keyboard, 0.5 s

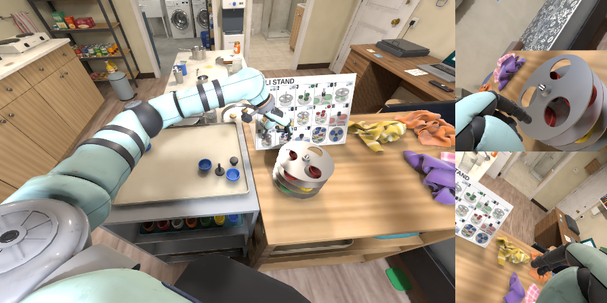R 476 48 126, 0 100 0, 37 0 93, 81, tips 13 -10 103, 18 89 104, 3 89 105. L 153 389 408, 3 100 3, -98 3 17, 47, tips 13 1 105, 13 -80 105, 6 -36 62. Base. Head 22 45. Camera 578, -2 74 67, 100 2 0

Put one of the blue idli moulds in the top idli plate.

L> a119 f22 w26 q14 z3
